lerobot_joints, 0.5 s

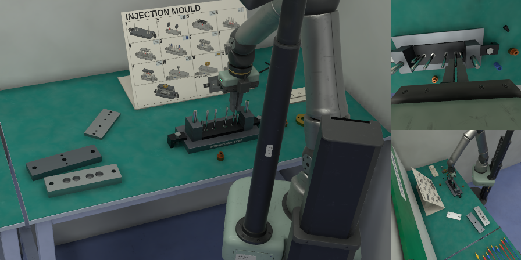R joints -32 18 2 122 -1 40 5, 388 228 97, 0 0 -100, 49 -87 0, 4. Torso joints 470. Base. Camera -1151 245 1173, 79 5 -61, 11 -99 7
{"j1.pos": -31.6, "j2.pos": 18.1, "j3.pos": 2.0, "j4.pos": 121.5, "j5.pos": -1.3, "j6.pos": 40.4, "j7.pos": 5.1, "grip.pos": 4, "t1.pos": 469.7, "forward.pos": 0.0, "left.pos": 0.0, "turn_left.pos": 0.0}

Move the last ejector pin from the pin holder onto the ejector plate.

{"j1.pos": -31.1, "j2.pos": 18.1, "j3.pos": 2.2, "j4.pos": 121.8, "j5.pos": -0.7, "j6.pos": 39.7, "j7.pos": 4.4, "grip.pos": 18, "t1.pos": 469.6, "forward.pos": 0.0, "left.pos": 0.0, "turn_left.pos": 0.0}
